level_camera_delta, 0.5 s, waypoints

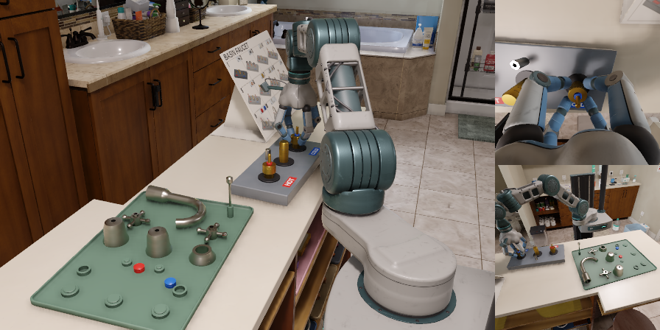R 136 520 1280, 0 100 0, 91 0 41, 35, tips 0 -28 157, 28 0 156, 0 27 156, -27 0 157. Base. Camera 589, 0 43 90, 100 1 0

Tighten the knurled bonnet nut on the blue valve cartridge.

R500500500500375501504t500499501i501500501m500503501r499500500 B500500500
